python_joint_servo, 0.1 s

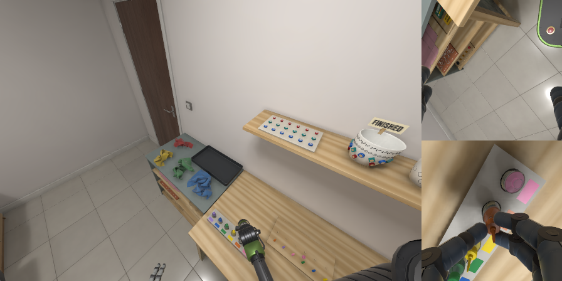R joints -10 -20 99 -17 -44 -155, 372 -196 876, -4 -2 -100, -99 13 4, 5, tips 0 -13 145, 12 11 146, -12 7 146. L joints -6 -56 137 0 -92 1, 166 212 1011, 48 -5 -88, -87 8 -48, 126, tips 0 75 145, 12 -74 147, -12 -74 147. Torso joints 829. Base. Camera 115 -3 1845, 76 -3 -65, -4 -100 0
right.servo_j([-0.168, -0.351, 1.723, -0.292, -0.759, -2.710])
right.gripper.move(0.005)
right.move_thumb(0.000, -0.013, 0.145)
right.move_index(0.012, 0.011, 0.146)
right.move_middle(-0.012, 0.007, 0.146)
left.servo_j([-0.105, -0.983, 2.397, 0.005, -1.610, 0.014])
left.gripper.move(0.126)
left.move_thumb(0.000, 0.075, 0.145)
left.move_index(0.012, -0.074, 0.147)
left.move_middle(-0.012, -0.074, 0.147)
torso.move(0.829)
base.move(0.000, 0.000, 0.000)

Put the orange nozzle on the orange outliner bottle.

right.servo_j([-0.177, -0.351, 1.716, -0.314, -0.753, -2.690])
right.gripper.move(0.000)
right.move_thumb(0.000, -0.008, 0.143)
right.move_index(0.012, 0.005, 0.144)
right.move_middle(-0.012, 0.003, 0.145)
